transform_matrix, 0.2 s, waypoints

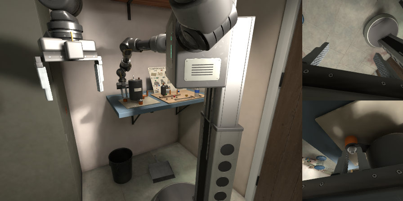R 454 -522 54, -17 43 -89, -93 -36 0, 22. L 401 299 283, 0 0 -100, -73 -69 0, 110. Base. Camera 206 650 356, 2 -96 -28, -100 -1 -3
right matrix: 0.322 -0.932 -0.165 0.454 -0.829 -0.362 0.426 -0.522 -0.457 0.000 -0.890 0.054; gripper: 0.022
left matrix: 0.685 -0.728 0.001 0.401 -0.728 -0.685 -0.004 0.299 0.003 0.003 -1.000 0.283; gripper: 0.110
base: 0.000 0.000 0.000

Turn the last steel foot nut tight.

right matrix: 0.351 -0.919 -0.180 0.454 -0.818 -0.394 0.420 -0.522 -0.457 0.000 -0.890 0.055
left matrix: 0.685 -0.728 0.001 0.401 -0.728 -0.685 -0.005 0.300 0.004 0.003 -1.000 0.283
